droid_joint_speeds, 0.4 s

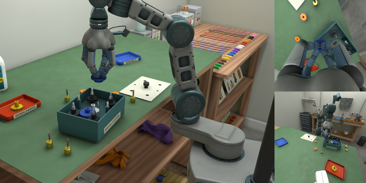R joints 16 -38 7 68 -1 106 -59, 526 79 1212, 0 -1 -100, 13 99 -1, 11, tips 0 -16 157, 15 0 157, 0 14 156, -16 0 157. Torso joints 593. Base. Camera 151 1064 1653, 21 -87 -44, -97 -25 5

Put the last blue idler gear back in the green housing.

[-0.13, -0.18, -0.09, 0.36, -0.01, -0.27, 0.31, 1.00, 0.000, 0.000, 0.000, 0.000, 0.000, 0.000, 0.000, 0.000, 0.000, 0.000, 0.000, 0.000, 0.000, 0.000, 0.000, 0.000]
